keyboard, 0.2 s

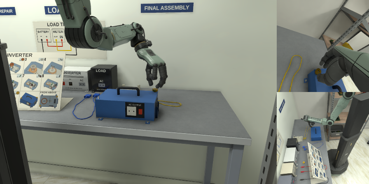R 77 252 926, 0 100 -1, 69 -1 -72, 30, tips 19 31 148, 31 81 149, 8 80 150, -13 48 79. Base. Camera 381, 0 30 95, 100 0 0

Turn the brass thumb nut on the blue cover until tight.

> q11
